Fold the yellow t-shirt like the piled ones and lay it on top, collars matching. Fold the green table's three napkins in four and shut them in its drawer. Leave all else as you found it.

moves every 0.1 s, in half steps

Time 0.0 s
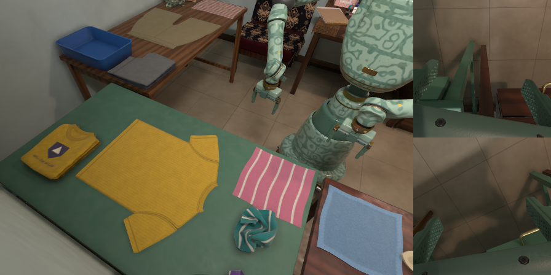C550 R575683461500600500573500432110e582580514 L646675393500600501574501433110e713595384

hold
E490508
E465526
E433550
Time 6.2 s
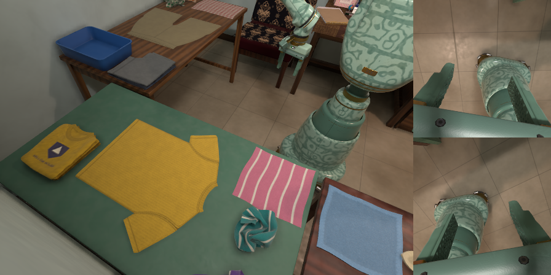C550 R590632465500600500426500568069e579563535 L690632374500600500426500568072e762578372

hold
hold
hold
hold
B501499500
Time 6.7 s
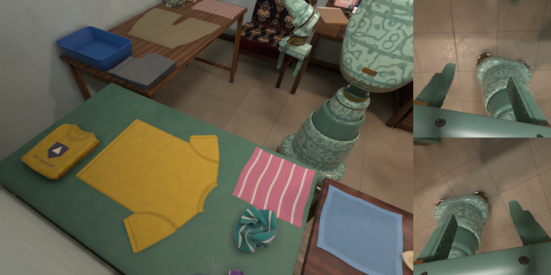C550 R590632465500600500426500568069e579563535 L690632374500600500427500568069e762578372

B502495501
B505489503
B508483504
B511478505
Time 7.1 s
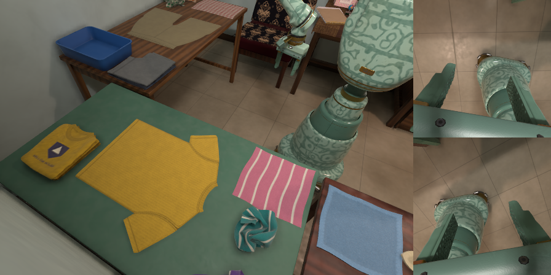C550 R586632466500600500426500567069e575563535 L687632375500600500426500567069e759578374

R498500501 B513473506
B515467508
B518462509
B520458510
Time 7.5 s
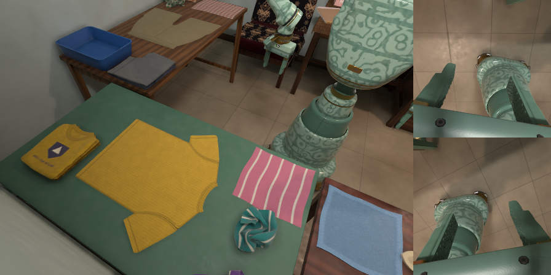C550 R573632467500600500425500566069e560563536 L675632379500600500425500566069e747578379

L498500501 B522454511
R500500500 B524450512
B526447513
B528444513
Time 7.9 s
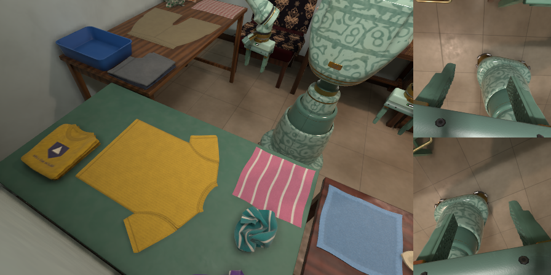C550 R552632469500600500422500563069e536563538 L657632384500600500422500563069e730578387

B529441514
B529440514
B530438515
B531436515
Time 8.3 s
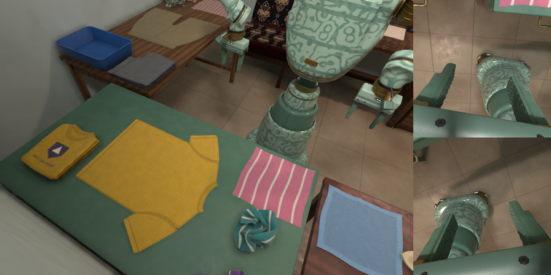C550 R526632470500600500420500560069e508563538 L635632390500600500420500560069e707578395

B531436515
B531437515
B531437515
B530438515
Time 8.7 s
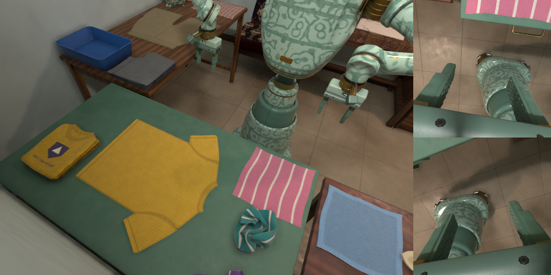C550 R498632470500600500417500556069e477563537 L610632395500600500417500556069e682578403

B529440514
B528442514
B527445513
B525448513
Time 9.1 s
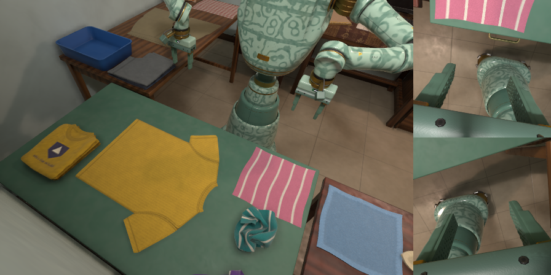C550 R473632469500600500415500553069e449563535 L588632398500600500415500553069e660578410

B524451512
B522455510
B519460509
B517464509
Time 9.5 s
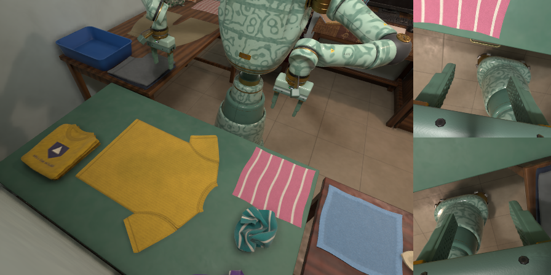C550 R453632468500600500413500550069e428563533 L571632400500600500413500550069e642578414

B515469508
B513474506
B510480504
B507485503
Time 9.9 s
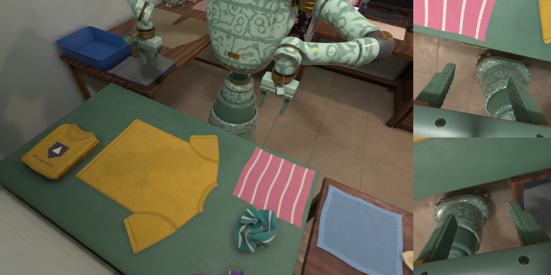C550 R442632466500600500412500548069e415563531 L560632401500600500412500548069e632578417

B504491502
hold
hold
hold
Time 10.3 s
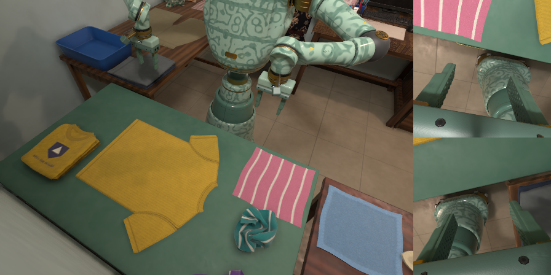C550 R440632466500600500412500548069e412563531 L558632402500600500412500548069e629578417

E510492
E535472
E567446
E593425
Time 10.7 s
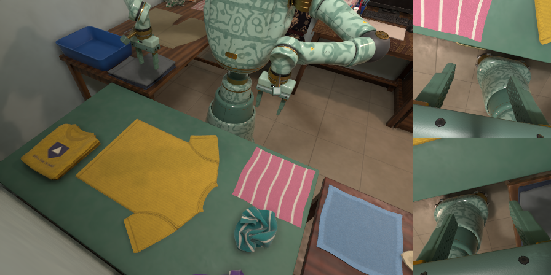C550 R440632466500600500412500548069e412563531 L559632402500600500412500548069e630578417

E601419
E586431
E555456
hold
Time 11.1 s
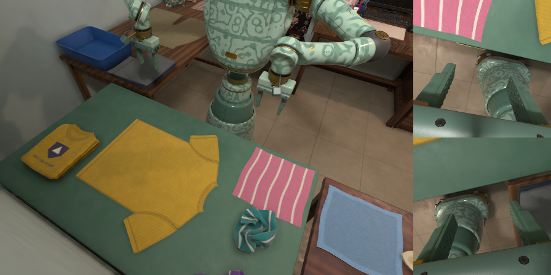C550 R440632466500600500412500548069e412563531 L559632402500600500412500548069e630578417

hold
hold
hold
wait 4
R500498500e498504501 L500498500e501502497
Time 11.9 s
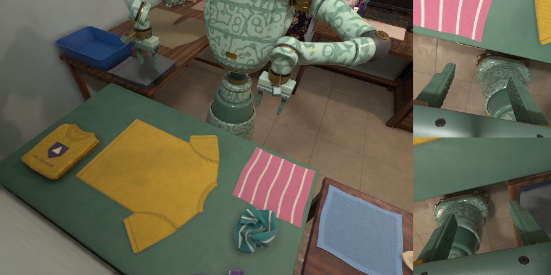C550 R440632466500600500412500548069e412563531 L559632402500600500412500548069e630578417

Re498506501 Le501506497
R501498502e498508501 Le501508497
Re497510502 L501496502e502508496
R501498502e496514501 Le501510494
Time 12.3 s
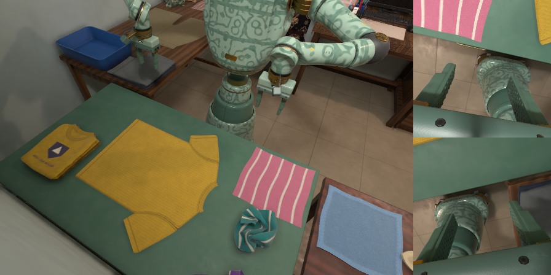C550 R440632466500600500412500548069e412565531 L559632402500600500412500548069e630579416

Re496516501 Le500514493
Re496516501 Le500514493
Re496520501 L500498500e499516491
Re496522501 Le499518491
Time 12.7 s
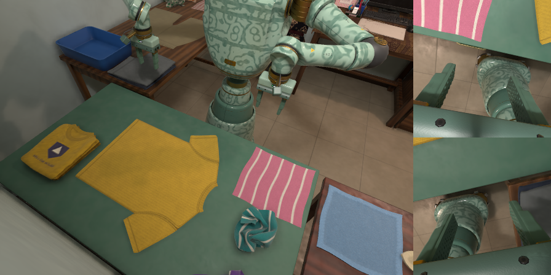C550 R440632466500600500412500548069e411569531 L559632402500600500412500548069e630582415

R500498500e494524499 Le499518491
Re494522499 Le499518491
Re494522499 Le498518489
Re494524499 Le498520489
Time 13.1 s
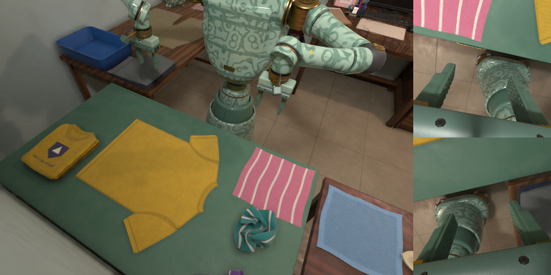C550 R440632466500600500412500548069e410574531 L559632402500600500412500548069e630586413

R498498501e494526499 Le498520489
Re494524499 Le498518489
R501498502e495526496 Le497518488
Re494528494 Le497520488
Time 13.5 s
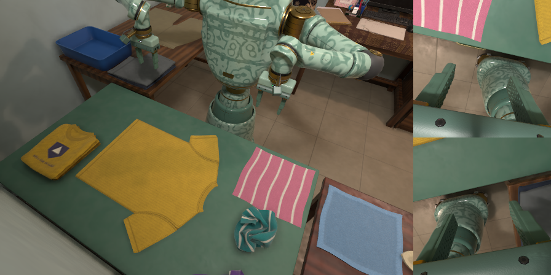C550 R440631466500600500412500548069e409579531 L559632402500600500412500548069e629590411

Re494530494 L500498500e497522488
Re494528494 Le495520489
Re496526493 Le495518489
Re496526493 Le495518489
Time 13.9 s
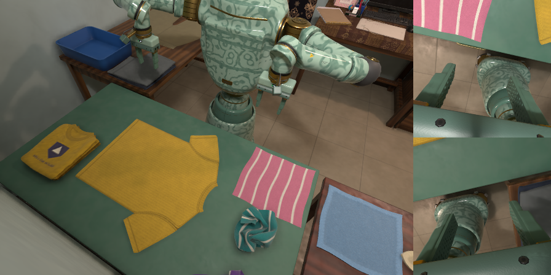C550 R440631466500600500412500548069e408585530 L559631402500600500412500548069e629595408

Re494528492 Le495520489
Re494526492 L498500501e495518489
Re494526492 Le495518489
Re496526491 Le495516489
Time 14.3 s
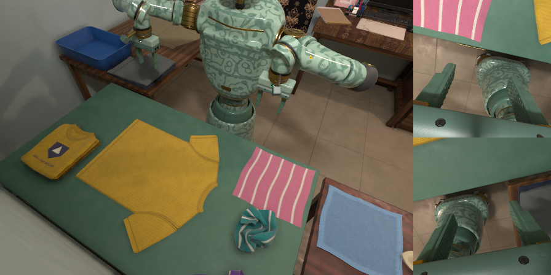C550 R440632466500600500412500548069e406591528 L559632402500600500412500548069e628599406

R500500500e495528489 Le496516491
Re496524491 Le498510494
R500500500e497518492 L500500500e503496501
Re498514494 Le507484507
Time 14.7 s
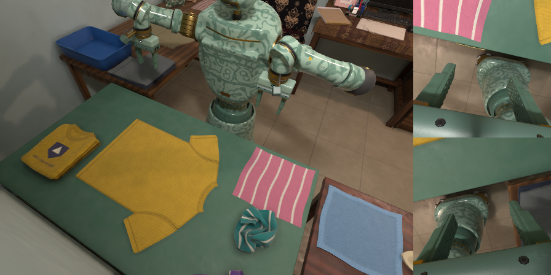C550 R440632466500600500412500548069e406596526 L559632402500600500412500548069e627600405

L501500502
Re498510494 Le506486508
hold
R501504502 L500502500
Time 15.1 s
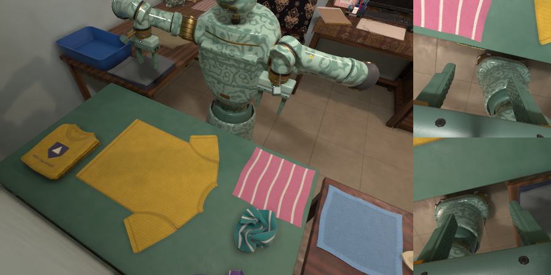C550 R440632466500600500412500548069e405598525 L559632402500600500412500548069e628597407

hold
hold
L501500502
hold
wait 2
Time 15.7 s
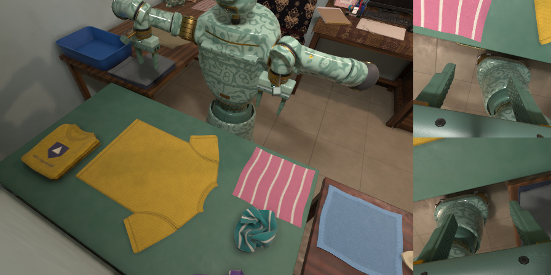C550 R440632466500600500412500548069e405598525 L559632402500600500412500548069e628597407

B503498500
B507497500
B511496500
B515495500
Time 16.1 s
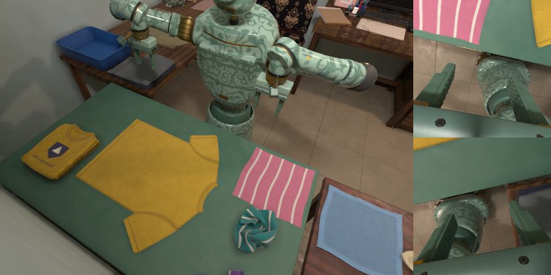C550 R437632464500600500412500548069e403598524 L556632399500600500412500548069e626597405

B518493500
B521492500
R498500501 B522492500
B523491500
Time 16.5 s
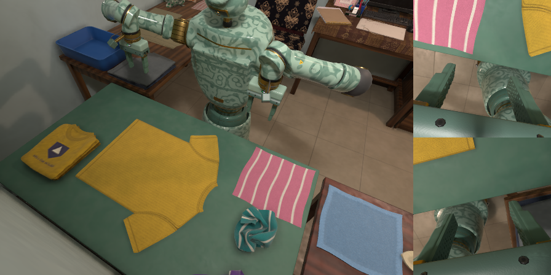C550 R430632457500600500412500548069e396598518 L549632393500600500412500548069e619597399

B523491500
B522492500
B521493500
B518493500
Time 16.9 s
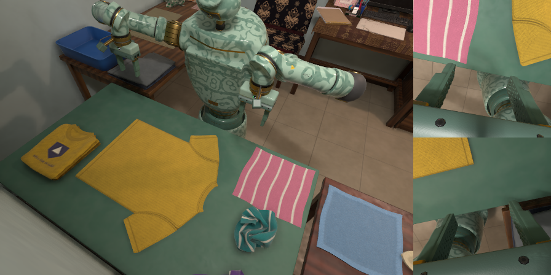C550 R423632451500600500412500548069e389598511 L542632387500600500412500548069e612597392

B515494500
B511496500
B507497500
hold
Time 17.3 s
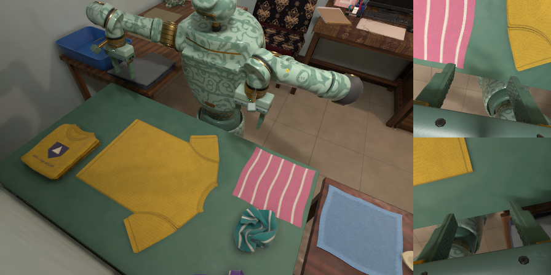C550 R419632448500600500412500548069e385598508 L538632384500600500412500548069e607597389

hold
hold
hold
hold
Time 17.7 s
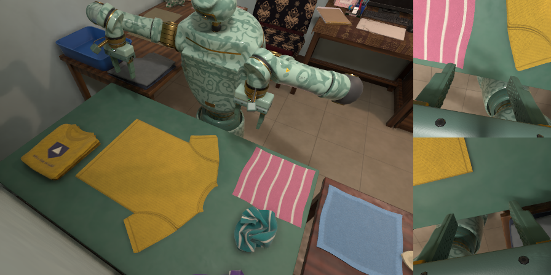C550 R419632448500600500412500548069e385598508 L538632384500600500412500548069e607597389

hold
hold
R502514496500500500497 L492514510500500500497
R505530489 L482530519
R507542486500500500497 L472542526
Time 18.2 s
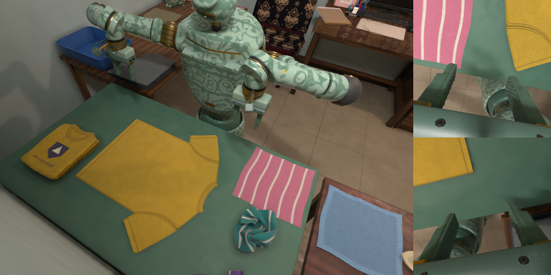C550 R420635447500600500412500548066e384599507 L536635386500600500412500548066e606598388

R508548483500500500494 L468548531500500500494
R508554483 L465554535
R510560482500500500496 L462558537501500502496
R510562479 L459562539
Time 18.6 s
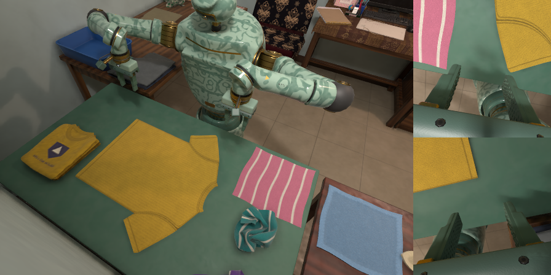C550 R421646443500600501412499548056e383604503 L529646393501600500412500548056e600601383

R510564479497500499495 L458564542498500501495
R510566479 L458566542
R510566479499500498497 L458564542501500502497
R510562479500500500500 L460562541501500502500
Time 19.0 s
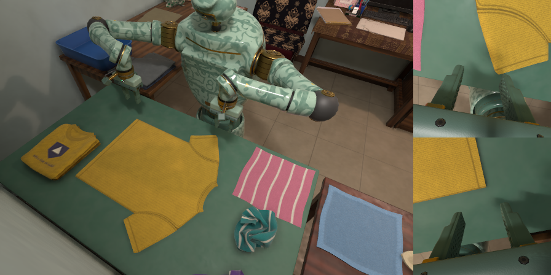C550 R423661439500600500412500548048e383610498 L520660401501600500412501548048e588607378

R510560479500500500496 L463560539501500502496
R508556480 L464556536
R508550483 L466550532
R507542486 L471544529498500501500
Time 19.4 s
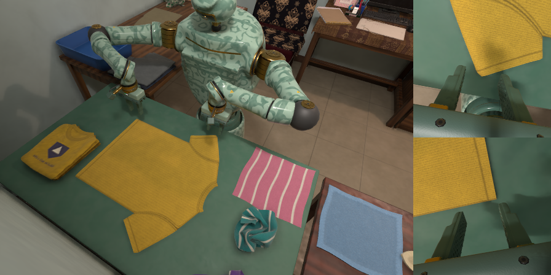C550 R425673434500600501412500548044e384616493 L512673409500600501412500548044e576614375

R507536488 L478536522
R504520492 L487520513
R502506499498500501497
hold
